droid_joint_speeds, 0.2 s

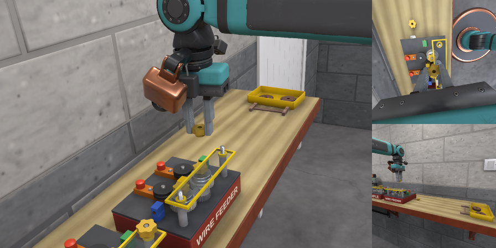R joints 4 -21 108 -1 93 -97, 435 -27 1065, 0 -1 -100, -100 -6 0, 26. Camera 177 509 1350, 43 -80 -42, -90 -43 -9

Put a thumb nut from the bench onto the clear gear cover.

[-0.61, -0.01, 0.00, -0.03, 0.02, -1.43, 1.00]
